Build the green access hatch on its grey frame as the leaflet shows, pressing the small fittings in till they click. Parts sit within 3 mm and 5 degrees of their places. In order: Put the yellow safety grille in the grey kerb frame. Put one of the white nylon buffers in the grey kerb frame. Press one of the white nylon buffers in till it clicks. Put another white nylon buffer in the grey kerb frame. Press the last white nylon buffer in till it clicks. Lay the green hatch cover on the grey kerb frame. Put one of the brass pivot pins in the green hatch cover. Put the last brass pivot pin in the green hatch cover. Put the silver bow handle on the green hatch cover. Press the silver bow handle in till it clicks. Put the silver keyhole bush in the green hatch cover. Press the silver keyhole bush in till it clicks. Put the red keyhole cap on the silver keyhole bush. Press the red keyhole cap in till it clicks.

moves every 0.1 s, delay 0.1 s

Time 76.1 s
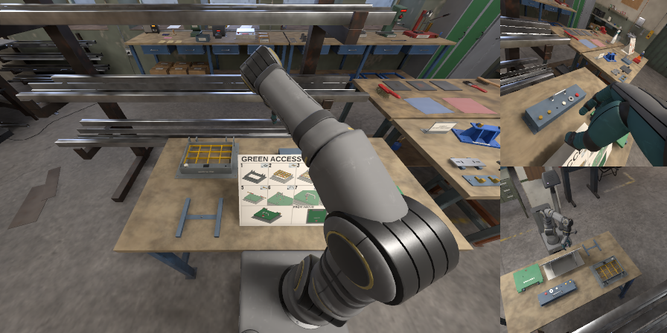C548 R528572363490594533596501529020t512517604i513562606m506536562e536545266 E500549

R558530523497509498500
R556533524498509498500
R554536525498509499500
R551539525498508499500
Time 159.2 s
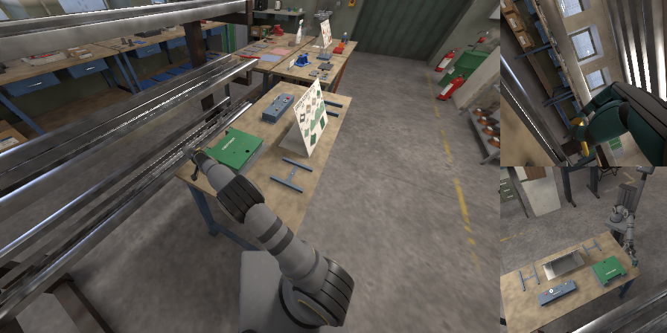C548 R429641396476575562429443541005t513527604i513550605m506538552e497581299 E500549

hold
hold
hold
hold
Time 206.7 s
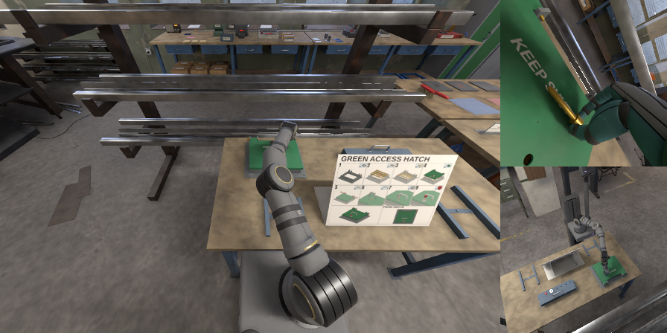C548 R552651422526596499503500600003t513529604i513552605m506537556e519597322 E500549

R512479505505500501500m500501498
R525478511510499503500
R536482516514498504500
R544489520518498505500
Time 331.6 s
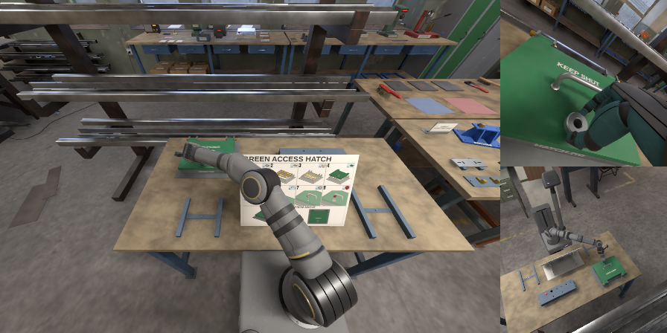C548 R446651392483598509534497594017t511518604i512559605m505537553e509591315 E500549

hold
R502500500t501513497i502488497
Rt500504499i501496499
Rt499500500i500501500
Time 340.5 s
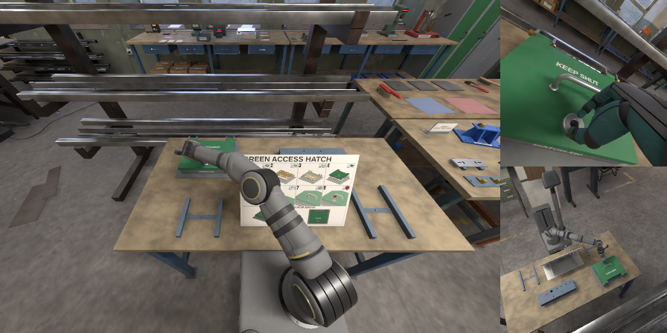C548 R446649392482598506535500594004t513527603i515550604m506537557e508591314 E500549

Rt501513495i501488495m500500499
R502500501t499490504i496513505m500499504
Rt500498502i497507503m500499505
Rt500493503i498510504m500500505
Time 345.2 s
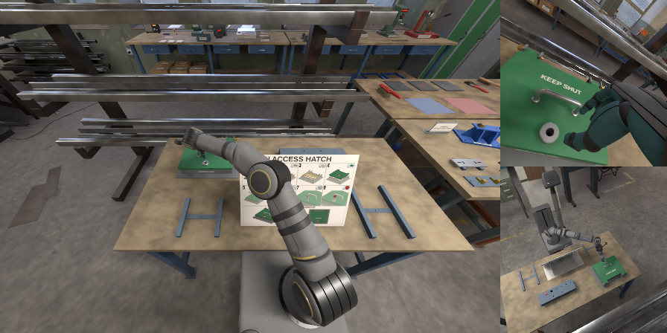C548 R453634392482598507535500594022t513515604i513563605m506536563e513581313 E500549

R562467500
R566472501501502502500
R568477501501502502500
R570481501501502502500
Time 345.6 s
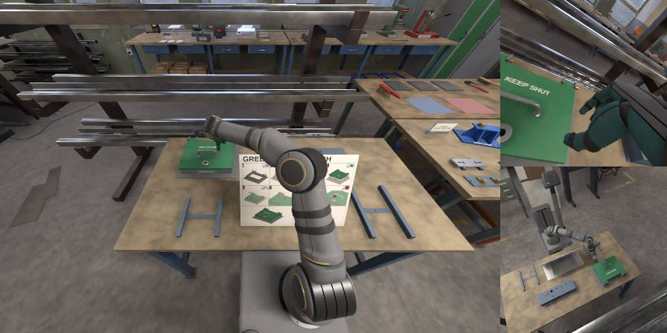C548 R473623392480597509537499593022t513515604i513563605m506536563e529567309 E500549

R571485502501502502500
R572488502501502502500e535480474
R572490502501502503500e532483475
R572491502501502503500e529486476
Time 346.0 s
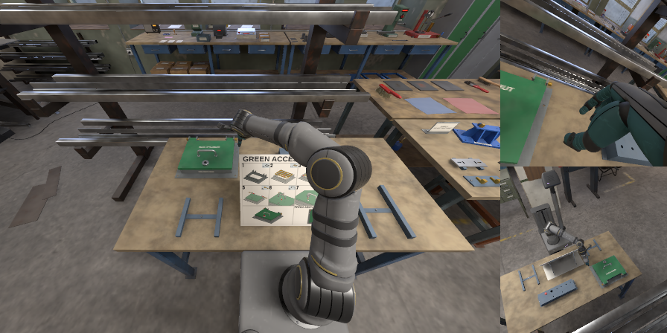C548 R496618392477597511539499592022t513515604i513563605m506536563e542558300 E500549

R572492503501502503500e525489477
R572494503501502502500e523492479
R572496503501503502500e523495482
R571497503501503502500
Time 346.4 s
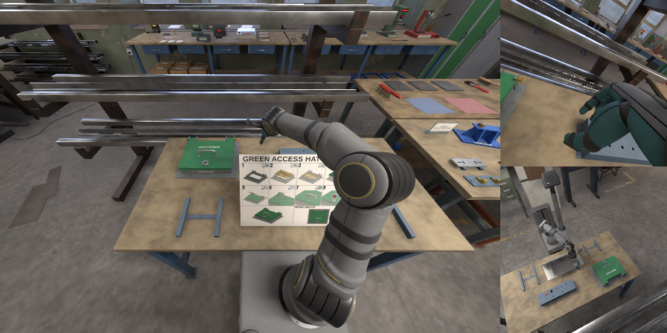C548 R519615393474596513541499591022t513515604i513563605m506536563e551553292 E500549

R572499503501503503500
R572500504502502503500
R572502504502502503500
R572503503502502502500
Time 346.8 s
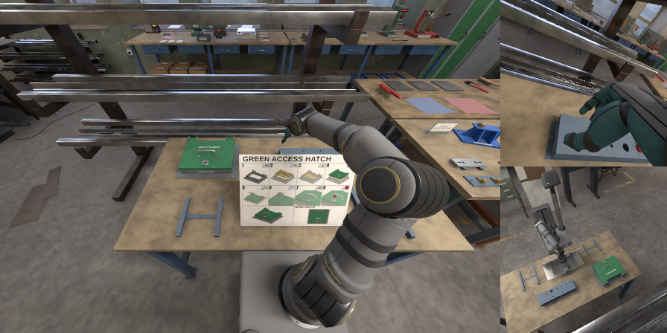C548 R543615394471595515543499590022t513515604i513563605m506536563e559553288 E500549

R571504503501502502500e535514496
R572507503501502502500e538518497
R572508504502502503500
R571510504502503503500
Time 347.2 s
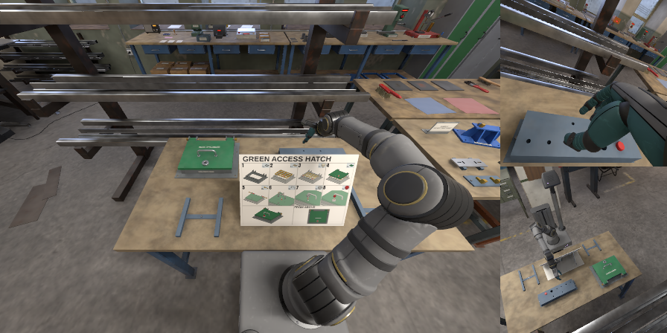C548 R566617395469594517545498589022t513515604i513563605m506536563e570557286 E500549

R570513503502503503500
R570516503
R569521503502502502500
R567525503502502502500
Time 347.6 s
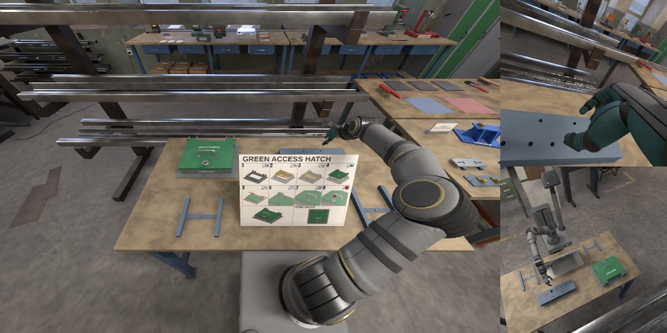C548 R589621397467592520548498588022t513515604i513563605m506536563e581566286 E500549

R563532503502503502500e529542507
R556538503501502502500e525544509
R542540502
R527537501501501501500
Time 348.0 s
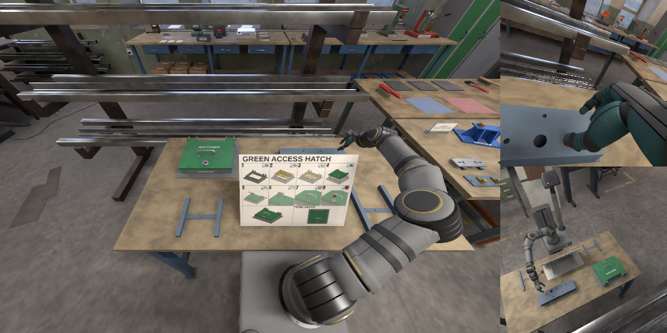C548 R609631398465591522550498587022t513515604i513563605m506536563e591579289 E500549

R513526501
hold
hold
hold
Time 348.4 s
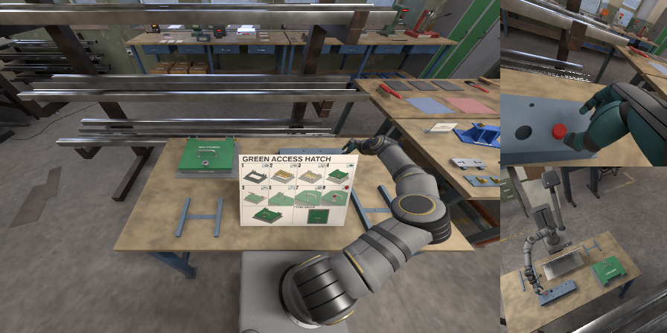C548 R614640398464590523550498586022t513515604i513563605m506536563e594586290 E500549

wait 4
R499500500
R498500500
hold
hold
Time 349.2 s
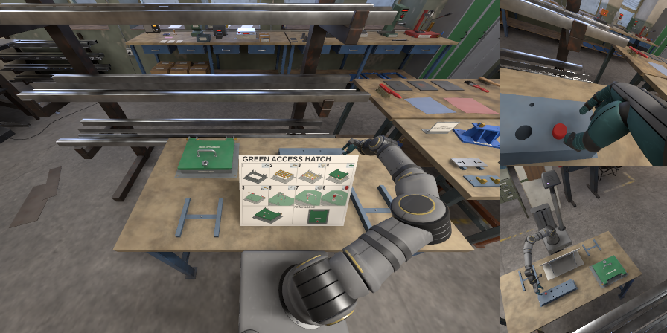C548 R614640398464591523550498586022t513515604i513563605m506536563e594586290 E500549

hold
R498505502
R497511503
R494518505
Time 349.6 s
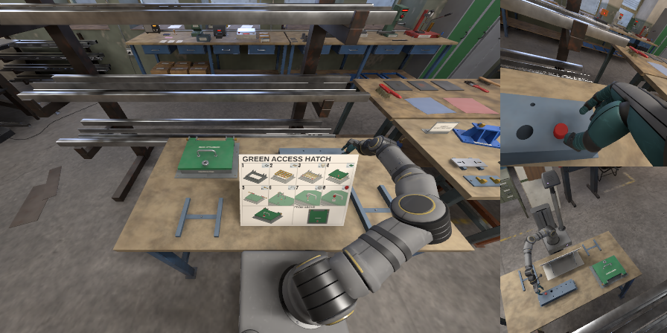C548 R614641398464591523550498586022t513515604i513563605m506536563e594586290 E500549

R493523507
R492523506499500499500
R493520506
R495514504
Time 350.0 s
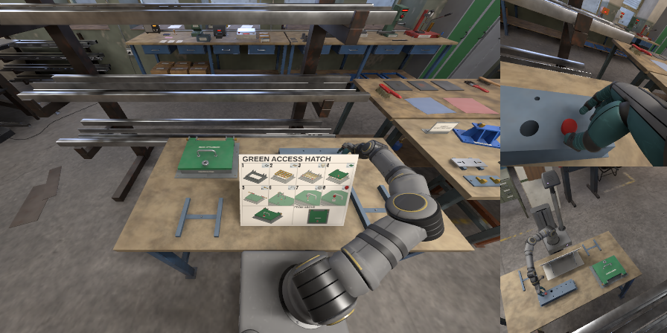C548 R611648400465591523550498586022t513515604i513563605m506536563e594589292 E500549

R497509502500501500500
hold
hold
hold
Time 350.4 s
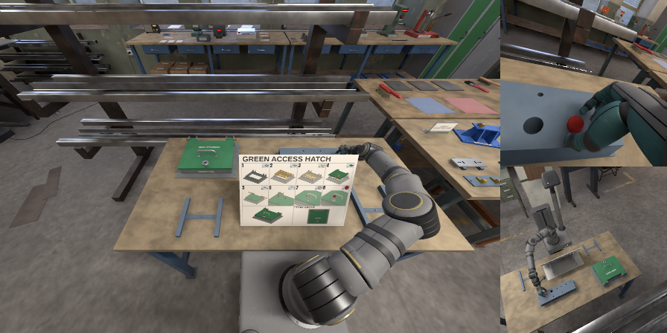C548 R610651401465591523551498586022t513515604i513563605m506536563e593590294 E500549

hold
R500500501t500506500i500495500
hold
Ri500495500
Rt500505500i500495500
Rt500504500i500495500
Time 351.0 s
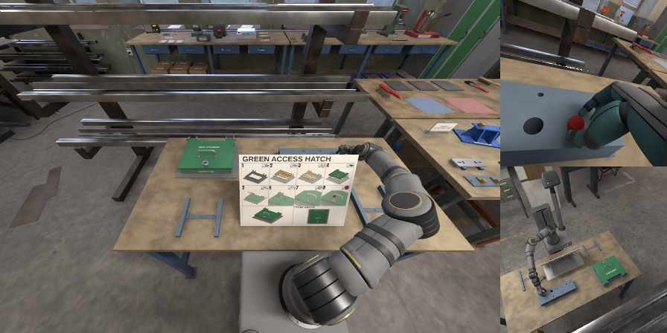C548 R610651401465591523551498586015t513520605i513559605m506536563e593590294 E500549

Rt500504500i500495500
Rt499500500i500498500
Rt500506498i501494498m500500499
Rt501512496i502488496m500500497
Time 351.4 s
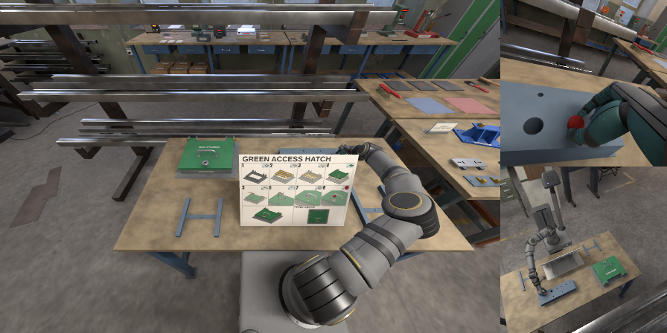C548 R610651401465591523551498586011t513522605i513556606m506536563e593590294 E500549

Rt501517495i502484495
Ri502485495m500500497
Ri502485495m500500497
Rt501511497i502490497
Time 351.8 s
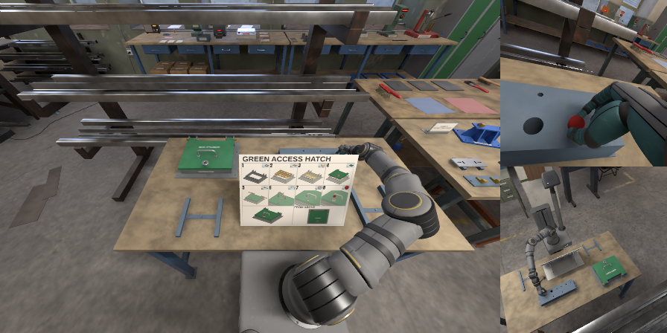C548 R610651401465591523551498586009t513524604i513554605m506536560e593590294 E500549

Rt500506499i501494499m500500497
hold
Ri501493498m500500497
Rt501507498
R500498500
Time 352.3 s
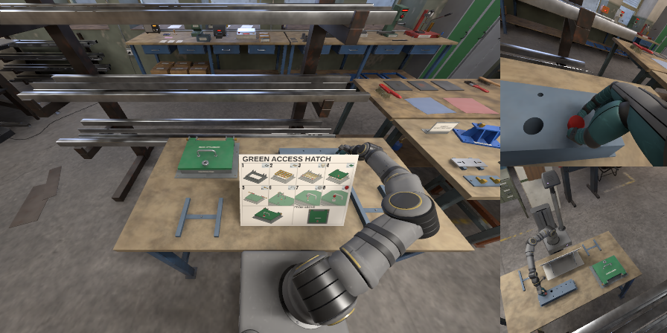C548 R610651401465591523551498586010t513523604i513555606m506537556e593590294 E500549

R500495500m500501498
R500492500
R499489500
R499483500
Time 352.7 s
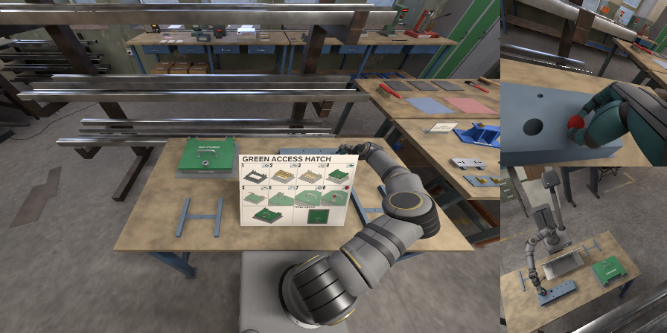C548 R610650401465591523551498586011t513523604i513555605m506537554e593589294 E500549

R496475500
R486463499
R473453498
R457452496500501500500e482459488
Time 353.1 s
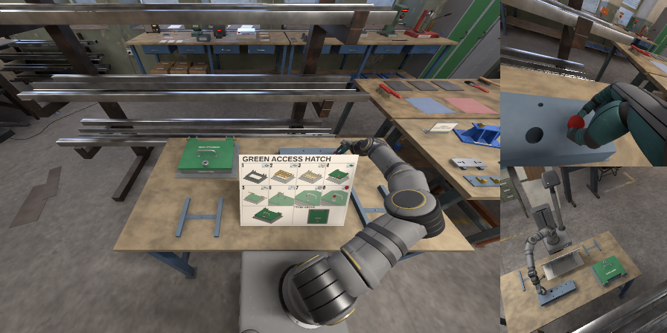C548 R609642401465591523551498586011t513523604i513555605m506537553e592585293 E500549

R445457495
R437465495500502500500
R433472494t501509498i501492498
R431477494500502501500t501507498i501493498
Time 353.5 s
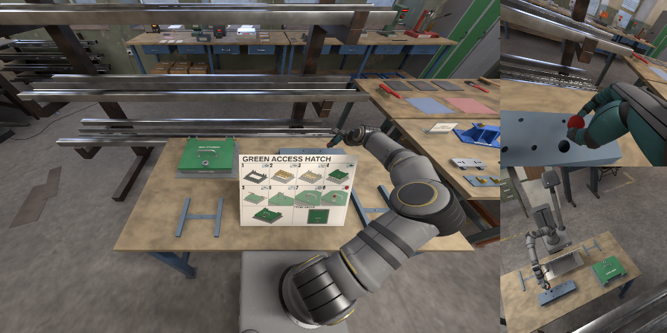C548 R593628400466591524552497585011t513523604i513555605m506537553e585571289 E500549

R429480494500502501500
R429483494
R428486494499502500500t501507499e457475497
R428488494499502500500e458480497
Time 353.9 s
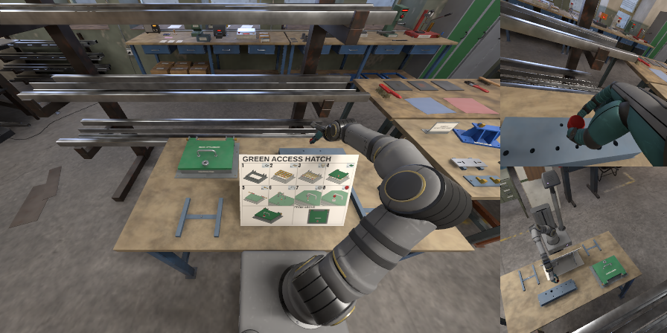C548 R570620398466591525554498584011t513523604i513554605m506537553e571558287 E500549

R428490494500502500500e460484498
R428492494500502500500
R428493494500502500500
R427495494500502500500
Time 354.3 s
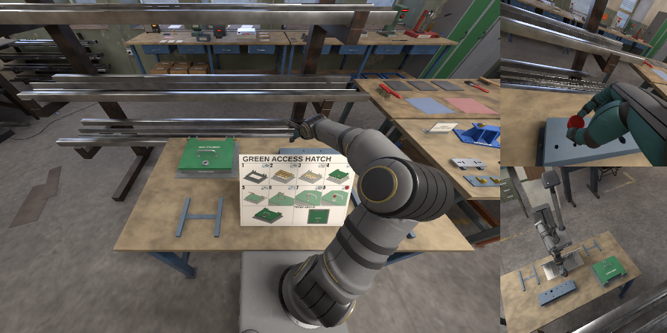C548 R546617396466591525556498583011t513523604i513554605m506537553e557552287 E500549

R427496494500502501500
R427498494500502501500
R427499494500502500500
R428501494500503500500t501509498e481507517
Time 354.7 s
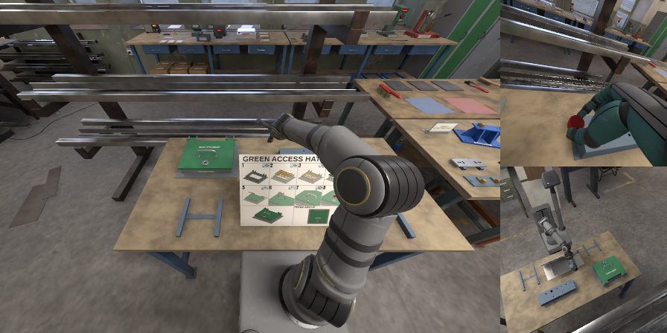C548 R522616394467591526558498581011t513523604i513554605m506537553e547551288 E500549

R428503494t501508498i501494499
R428505495500502500500t501509498i501492498
R427507494501502501500t501511497i501490497
R428510494501502501500t501512497i501488497
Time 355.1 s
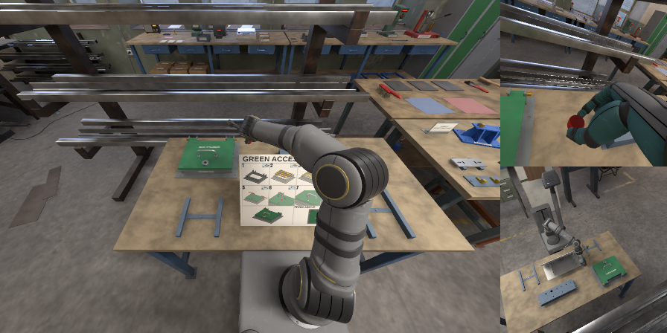C548 R498617392468591526560498580011t513523604i513555605m506537553e540554294 E500549

R429513494501502500500t501513496i502487496
R430517494500502500500t501515495i502485495
R431521494500502500500t501516495
R435529494500502500500m500500499
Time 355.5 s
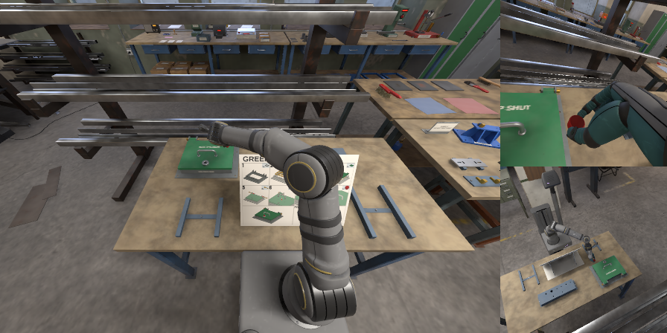C548 R474621390468591528562498578010t514524604i513554605m506537553e529561302 E500549

R441536494e458539518
R456539496501501501500e467535514
R472537497501501501500
R487525499
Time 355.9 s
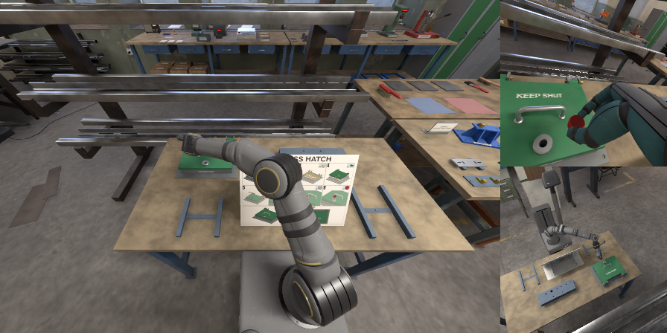C548 R454631389469591528564498577010t513524604i513554605m506537552e516573309 E500549

hold
R499504500t501510497i502489497
R501501500t500506499i501493499
Ri501493498
